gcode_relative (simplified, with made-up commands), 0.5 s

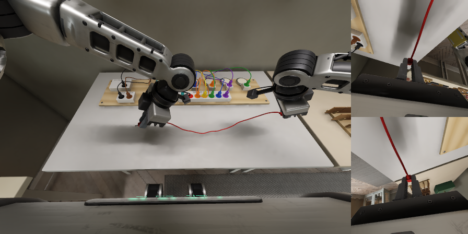R 352 -387 139, 3 -58 -82, 99 -9 10, 12. L 318 100 141, -5 55 -83, -99 -16 -5, 12. Base. Head -1 55. Camera 112 -1 463, 57 -1 -82, -1 -100 0

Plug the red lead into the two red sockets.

T1 G91 G1 X76.8 Y81.3 Z72.7 A20.3 B-5.2 C-19.4 S0.0
T2 G91 G1 X85.1 Y-23.2 Z73.0 A-21.3 B-2.2 C12.1 S0.0
